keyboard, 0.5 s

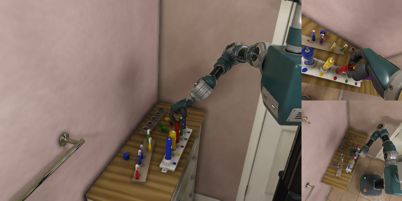R 141 685 1086, 0 100 0, -86 0 52, 18, tips 15 30 124, 24 63 125, 6 63 124, -10 43 56, -22 42 51. Base. Camera 1703, 0 46 89, 100 -1 0

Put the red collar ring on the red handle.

> f3 x16 thumb 0 4 -2 index 0 -2 -1 middle 0 -2 -1
